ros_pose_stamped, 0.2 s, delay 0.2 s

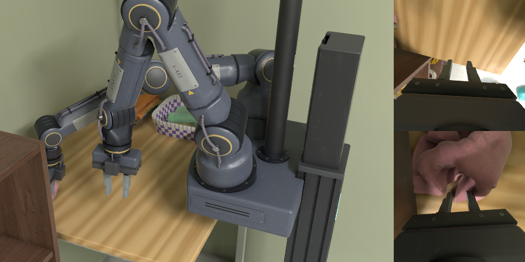R 566 219 15, 18 -2 -98, 21 -98 5, 34. L 309 262 131, 5 0 -100, -98 -18 -5, 35. Base. Camera -228 1159 866, 30 -83 -48, -93 -36 3
right_pose: {position: {x: 0.5664, y: 0.2188, z: 0.0152}, orientation: {x: 0.990, y: 0.105, z: 0.088, w: 0.018}}
right_gripper: {position: 0.0337}
left_pose: {position: {x: 0.3085, y: 0.2618, z: 0.1308}, orientation: {x: -0.767, y: 0.641, z: -0.020, w: 0.016}}
left_gripper: {position: 0.0347}
base: {forward: 0.0000, left: 0.0000, turn_left: 0.000}

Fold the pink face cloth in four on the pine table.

right_pose: {position: {x: 0.5675, y: 0.2129, z: 0.0118}, orientation: {x: 0.991, y: 0.104, z: 0.087, w: 0.019}}
right_gripper: {position: 0.0150}
left_pose: {position: {x: 0.3085, y: 0.2618, z: 0.1309}, orientation: {x: -0.767, y: 0.641, z: -0.020, w: 0.016}}
